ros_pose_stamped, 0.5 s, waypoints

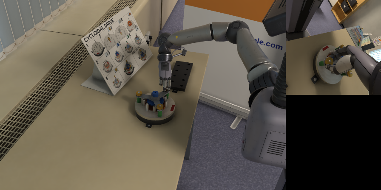R 450 -312 94, 1 -1 -100, -22 98 -2, 18, tips 12 24 104, 21 55 105, 4 53 105, -8 36 47. Base. Camera 233 772 903, 23 -76 -61, -96 -29 0
pose: {position: {x: 0.4500, y: -0.3122, z: 0.0943}, orientation: {x: -0.111, y: 0.994, z: -0.008, w: 0.004}}
gripper: {position: 0.0179}
thumb: {thumb_x: 0.0123, thumb_y: 0.0238, thumb_z: 0.1038}
index: {index_x: 0.0205, index_y: 0.0555, index_z: 0.1051}
middle: {middle_x: 0.0043, middle_y: 0.0533, middle_z: 0.1048}
ring: {ring_x: -0.0083, ring_y: 0.0360, ring_z: 0.0471}
base: {forward: 0.0000, left: 0.0000, turn_left: 0.000}

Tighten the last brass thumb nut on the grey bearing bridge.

pose: {position: {x: 0.4477, y: -0.3119, z: 0.0943}, orientation: {x: 0.210, y: 0.978, z: -0.002, w: 0.001}}
gripper: {position: 0.0033}
thumb: {thumb_x: 0.0183, thumb_y: 0.0510, thumb_z: 0.0923}
index: {index_x: 0.0171, index_y: 0.0394, index_z: 0.0990}
middle: {middle_x: 0.0042, middle_y: 0.0420, middle_z: 0.0995}
ring: {ring_x: -0.0082, ring_y: 0.0353, ring_z: 0.0477}
base: {forward: -0.0001, left: -0.0002, turn_left: 0.000}
